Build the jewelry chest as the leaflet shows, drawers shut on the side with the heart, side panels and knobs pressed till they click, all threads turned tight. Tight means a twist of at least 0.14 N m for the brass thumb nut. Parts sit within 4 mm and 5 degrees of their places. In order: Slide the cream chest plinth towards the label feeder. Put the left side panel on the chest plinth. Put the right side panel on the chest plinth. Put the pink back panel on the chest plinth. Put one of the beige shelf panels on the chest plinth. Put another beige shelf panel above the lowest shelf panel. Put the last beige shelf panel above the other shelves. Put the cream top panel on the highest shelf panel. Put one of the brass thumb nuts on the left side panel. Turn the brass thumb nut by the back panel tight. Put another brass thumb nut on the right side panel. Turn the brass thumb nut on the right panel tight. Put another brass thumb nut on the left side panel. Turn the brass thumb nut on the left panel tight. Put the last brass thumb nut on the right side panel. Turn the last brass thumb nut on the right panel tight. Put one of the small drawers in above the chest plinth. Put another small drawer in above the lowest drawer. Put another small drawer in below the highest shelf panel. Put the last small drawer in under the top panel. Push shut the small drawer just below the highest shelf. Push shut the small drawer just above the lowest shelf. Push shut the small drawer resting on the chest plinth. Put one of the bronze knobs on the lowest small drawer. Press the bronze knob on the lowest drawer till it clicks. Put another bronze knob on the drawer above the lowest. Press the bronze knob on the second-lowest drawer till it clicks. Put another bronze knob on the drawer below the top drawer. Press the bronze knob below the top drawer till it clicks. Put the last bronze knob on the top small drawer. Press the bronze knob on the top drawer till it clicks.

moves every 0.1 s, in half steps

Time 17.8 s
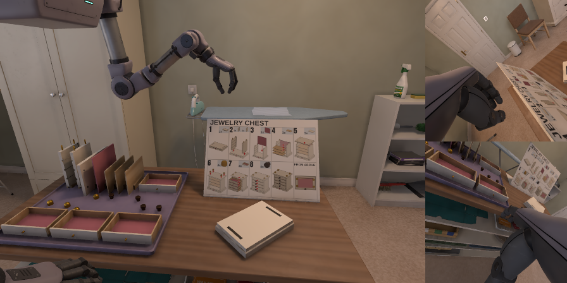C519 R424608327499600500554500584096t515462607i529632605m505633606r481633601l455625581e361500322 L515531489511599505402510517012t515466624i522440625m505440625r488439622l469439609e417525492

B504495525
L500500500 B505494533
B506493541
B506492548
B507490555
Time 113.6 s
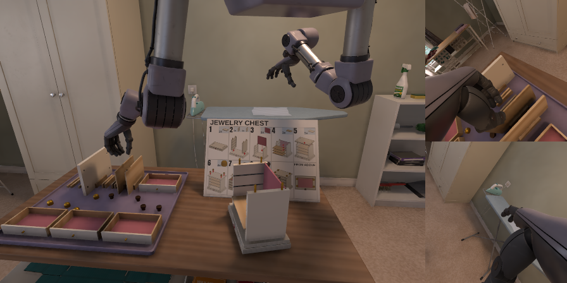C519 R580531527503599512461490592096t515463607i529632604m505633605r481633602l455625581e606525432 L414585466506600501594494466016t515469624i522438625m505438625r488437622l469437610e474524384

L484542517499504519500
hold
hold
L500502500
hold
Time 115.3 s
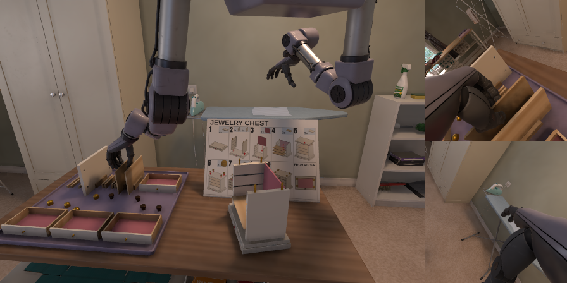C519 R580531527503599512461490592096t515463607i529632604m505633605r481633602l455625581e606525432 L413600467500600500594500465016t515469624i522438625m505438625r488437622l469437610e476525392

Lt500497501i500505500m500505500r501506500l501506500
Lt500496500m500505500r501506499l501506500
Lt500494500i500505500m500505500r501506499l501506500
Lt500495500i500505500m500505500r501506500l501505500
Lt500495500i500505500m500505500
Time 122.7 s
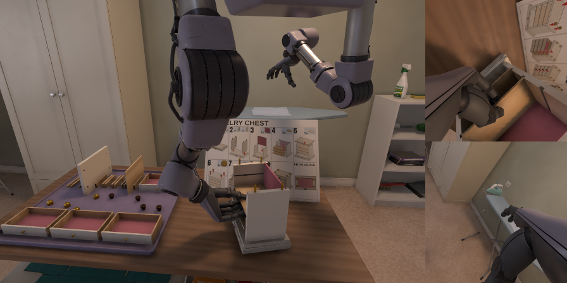C519 R580531527503599512461490592096t515463607i529632604m505633605r481633602l455625581e606525432 L523597399598505519509402480000t515461624i521445625m505448624r489451621l471450610e502507337

Ll500499500
Lm500499500r500499500l500498500
Lt500501500i500499500m500498500r500499500
Lt500503500i500497500m500496500r500497500l499496500
Lt500506500i501494500m500491501r499493500l499497499
Lm500489501r499490500l499493500
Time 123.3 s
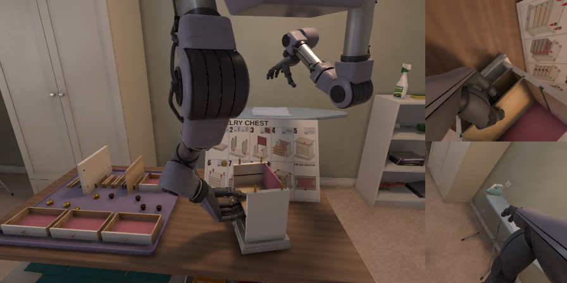C519 R580531527503599512461490592096t515463607i529632604m505633605r481633602l455625581e606525432 L523597399598505519509402480005t515464624i521442626m505447624r489448621l471447610e502507337

Li500497500m500487502r499492500l498491500
Lm500486502l499494500
Lm500485503r499493501l499496500
L500506500m500485504r499493502
L483506498m500484505r499492502
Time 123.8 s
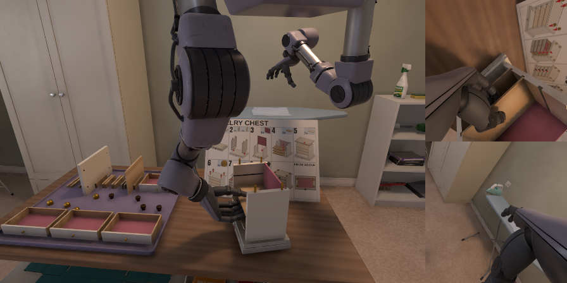C519 R580531527502599512461490592096t515463607i529632604m505633605r481633602l455625581e606525432 L523596399598506519510402480013t515468624i522438626m505443622r488442620l469437609e503507336

L461504496502500499500m500483505
L436500498500502509500m500485504r499493502
L419494505501504518500m500490502r500499500
L412486522501506527500m500506499r500503499
L411480537500506534500m500510498
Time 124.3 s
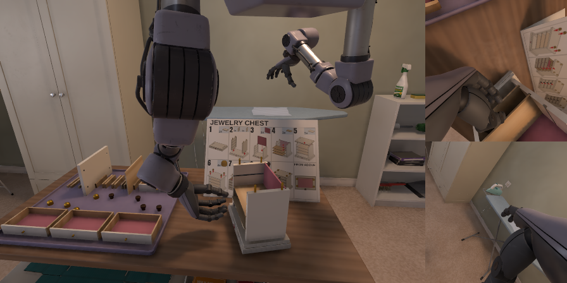C519 R580531527502599512461490592096t515463607i529632604m505633605r481633602l455625581e606525432 L506596401597517516521404480021t515468624i522438626m505428627r488435622l469437609e491506334

L413474549499506537500m500510498
L416474552499506537500r500501500
L418474558499506537500
L420474559499506537500
L420474563498506539500
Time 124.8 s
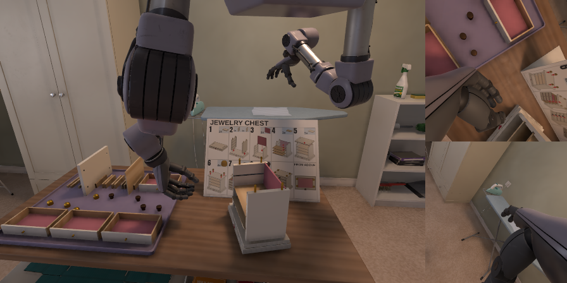C519 R580531527503599512461490592096t515463607i529632604m505633605r481633602l455625581e606525432 L483590414587549511550416478016t515468624i522438626m505438625r488437622l469437609e484508336

L422476562498506539500
L422476567500506538500
L425478563499506537500
L428478564499506537500
L425480568500506538500
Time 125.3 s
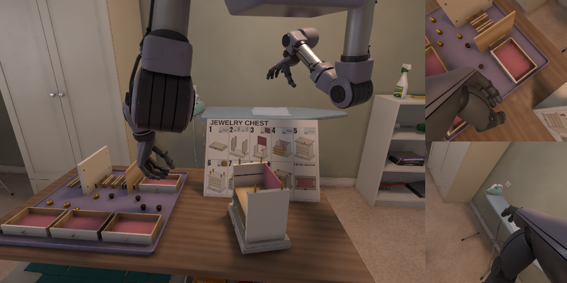C519 R580531527503599512461490592096t515463607i529632604m505633605r481633602l455625581e606525432 L462585431566575506574437475016t515468624i522438626m505438625r488438622l469437609e483515348

L425482568498506538500
L428484568498506538500
L429484570498506539500
L429488567498506539500
L429494567500506538500
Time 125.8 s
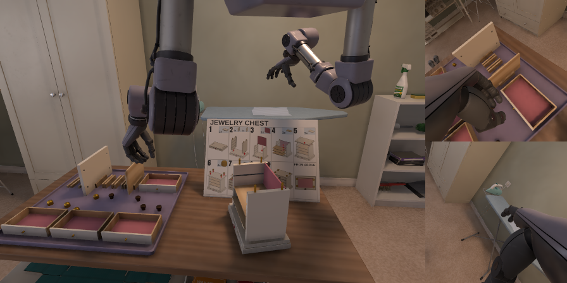C519 R580531527503599512461490592096t515463607i529632604m505633605r481633602l455625581e606525432 L442581448537593502589465471016t515468624i522438626m505438625r488438622l469437609e483523366

L430500572500506538500
L433508570498506539500
L439520564498506538500
L458536545498506530500
L477546526501504522500
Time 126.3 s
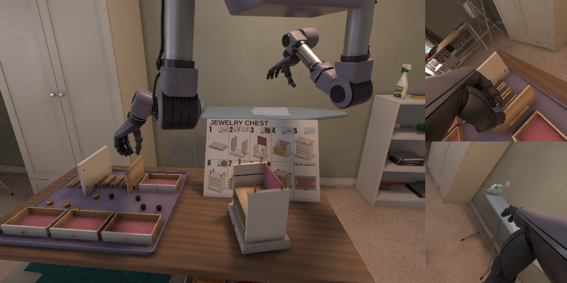C519 R580531527503599512461490592096t515463607i529632604m505633605r481633602l455625581e605525432 L424585465506600500594494466016t515468624i522438626m505438625r488438622l469437609e483525384

L494536510500502513500
hold
hold
hold
hold
hold
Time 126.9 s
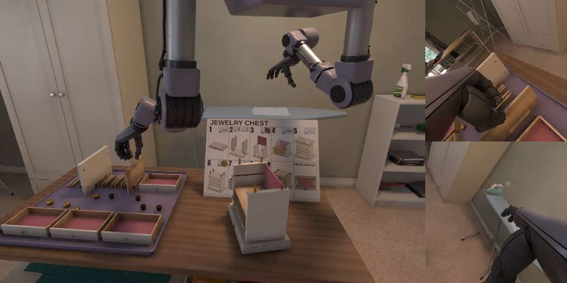C519 R580531527503599512461490592096t515463607i529632604m505633605r481633602l455625581e606525432 L423589466501600500594499465016t515468624i522438626m505438625r488438622l469437609e484525386

L499516498500502500500
L499530498
L499540498
L500538500
L500532500
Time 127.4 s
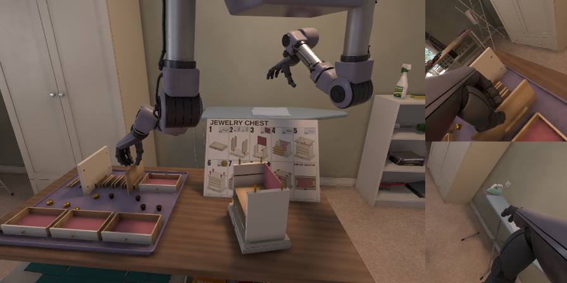C519 R580531527503599512461490592096t515463607i529632604m505633605r481633602l455625581e606525432 L423597466501600500594499465016t515468624i522438626m505438625r488438622l469437609e483525388

L500522500
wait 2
L500500500
hold
Li500503500m500502500r500502500l500502500
Lt500497500i499506500m500505500r500505500l501505500
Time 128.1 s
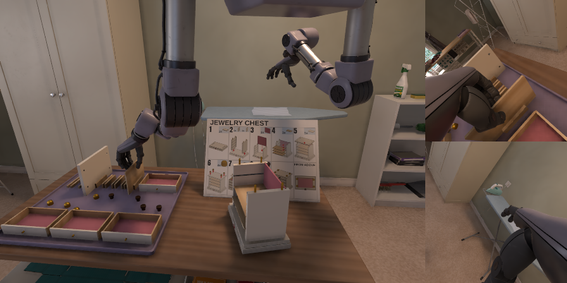C519 R580531527503599512461490592096t515463607i529632604m505633605r481633602l455625581e606525432 L423600466501600500594499465016t515468624i522438626m505438625r488438622l469437609e483525389

Ll501505500
Lt500496500i499506499m500505500r500505500l501505500
Lt500497500i499506499m500505500r500505500l501505500
Lt500497500i499505500m500505500r500505500l501505500
Lt500501500i500499500m500505500r500505500l501504500
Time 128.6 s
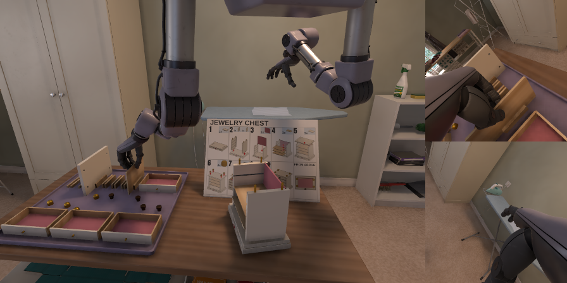C519 R580531527503599512461490592096t515463607i529632604m505633605r481633602l455625581e606525432 L423599466501600500594500465004t515465624i521446626m505446625r489446622l470446610e483525389

Lt501489497i500505498m500502499r500505500l501504500
Lt502477491i499511495m500503497
Lt504470486i499517492m500505496
L500496500t503473487m500506496
L501472502i498520491m500508496r500502500l500501500
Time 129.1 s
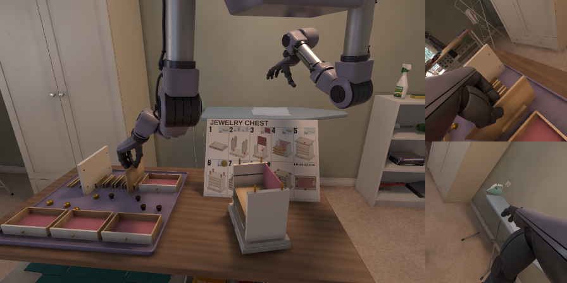C519 R580531527503599512461490592096t515463607i529632604m505633605r481633602l455625581e606525432 L423599466501600500594500465000t515460623i521445626m505448624r489451622l471450610e483525389

L502444499
L502426492500498491500r500505498
L509422479500496479500
L519440460500496470500
L534460441501496463500
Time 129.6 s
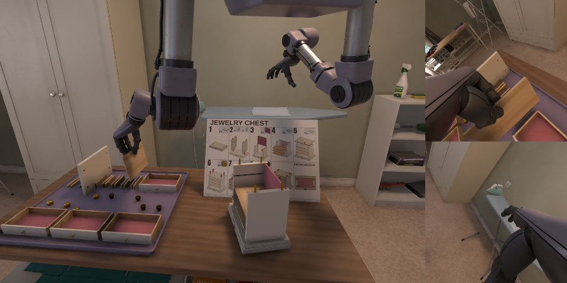C519 R580531527502599512461490592096t515463607i529632604m505633605r481633602l455625581e606525432 L425583462512599501594489467000t515460623i521446626m505448624r489451622l471450610e481525380

L544478429500496462500
L547488427500496462500
L548496424500496462500r500506497
L550502423500494462500
L548506424502494461500
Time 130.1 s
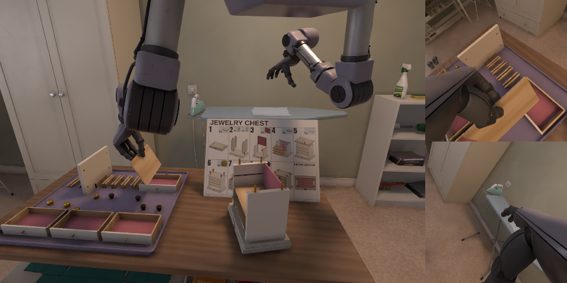C519 R580531527502599511461490592096t515463607i529632604m505633605r481633602l455625581e606525432 L439579443544590503586458471000t515460623i521446626m505448624r489451622l471450610e473519359

L551508425501494459500
L550510423499494460500
L553512426502494461500
L553512429502494461500
L554514428502494461500
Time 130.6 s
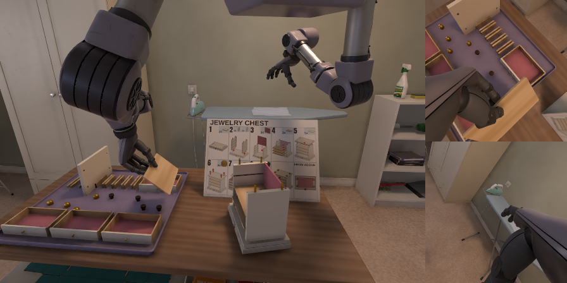C519 R580531527502599511461490592096t515463607i529632604m505633605r481633602l455625581e606525432 L454581423572569506568431474000t515460623i521446626m505448624r489452622l471450610e462504339

L555516429500494462500
L557518429500494462500
L559518432500494462500
L560518434502494461500t504474488i498520490m500507497
L563520436502494461500
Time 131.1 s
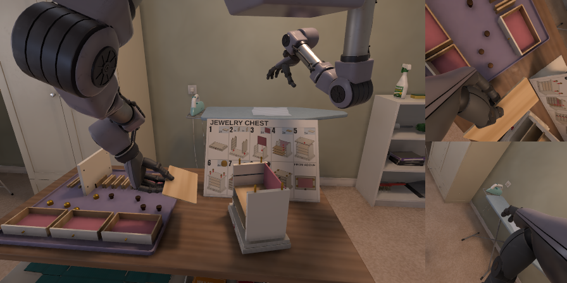C519 R580531527503599512461490592096t515463607i529632604m505633605r481633602l455625581e606525432 L470584406591540511542412476000t515460623i521446626m505448624r489452622l471450610e458495330

L566520442501494463500
L569518451499494464500
L570516462500496466500
L562510480500496475500
L554506496500498484500
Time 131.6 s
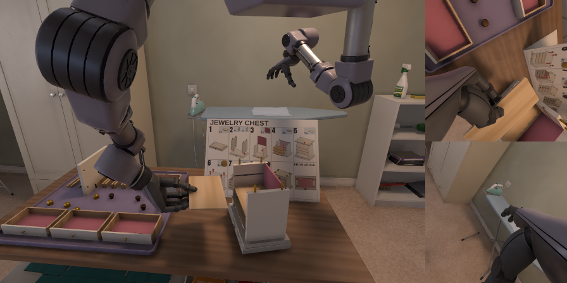C519 R580531527503599512461490592096t515463607i529632604m505633605r481633602l455625581e606525432 L488587395598512515515404477000t515460623i521446625m505449625r489452622l471450610e467497329

L532502501
L510500502499500498500
hold
hold
L511502503496502497500
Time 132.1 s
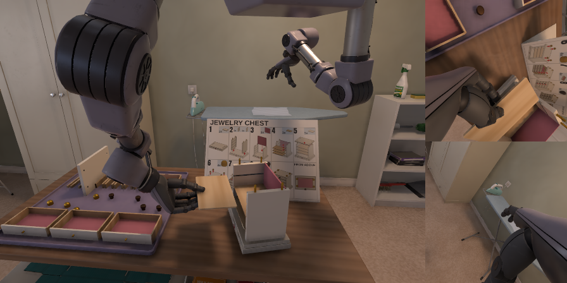C519 R580531527503599512461490592096t515463607i529632604m505633605r481633602l455625581e606525432 L493587395598509516512403477000t515460623i521446625m505449625r489452622l471450610e470499329

L519504506493504495500
L522502507494504494500
L516500505
L515500503500502500500
L514500504
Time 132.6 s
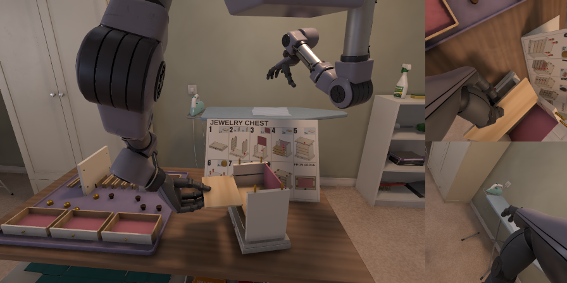C519 R580531527503599512461490592096t515463607i529632604m505633605r481633602l455625581e606525432 L497588396599506513509402480000t515460623i521446625m505449625r489452622l471450610e475502331

L509500504
L505500502500498500500
L508500498500496500500
L512500496500494500500
Lt503474488m500506497
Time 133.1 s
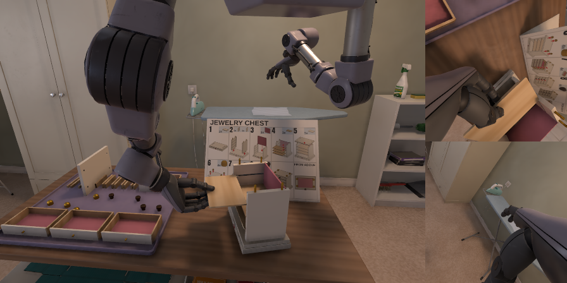C519 R580531527503599512461490592096t515463607i529632604m505633605r481633602l455625581e606525432 L500588396599506515509402481000t515460623i521446625m505449625r489452622l471450610e477501330

L502500499500498500500
hold
hold
L519500501500498500500
L539500502500496500500
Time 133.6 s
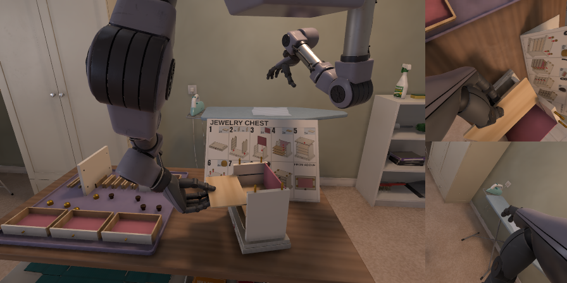C519 R580531527502599512461490592096t515463607i529632604m505633605r481633602l455625581e606525432 L501588396598506516510402481000t515460623i521446625m505449625r489452622l471450610e479501329

L564500504
L573500509
L569500511
L559500509
L544500506
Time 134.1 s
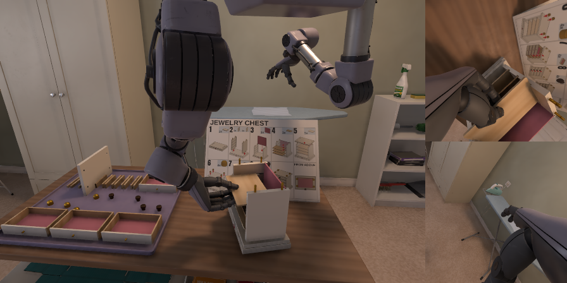C519 R580531527503599512461490592096t515463607i529632604m505633605r481633602l455625581e606525432 L516588398598506518510402481000t515460623i521446625m505449624r489452622l471450610e498502330

L532500505
L520500503
L512500501
hold
L503500501
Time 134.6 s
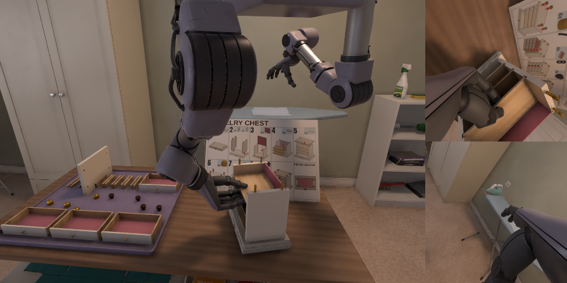C519 R580531527503599512461490592096t515463607i529632604m505633605r481633602l455625581e606525432 L523588399598506518510402481000t515461623i521446625m505449624r489452622l471450610e504502332

hold
Li498520490m500505498r500506497
Lt502480492i499516493m500504498r500505498
Lt501493498i500505498m500501499r500502499
Lt500501500i500499500m500500499r500499500
Lm500499500l500499500
Li500499500m500499500r500499500l500498500
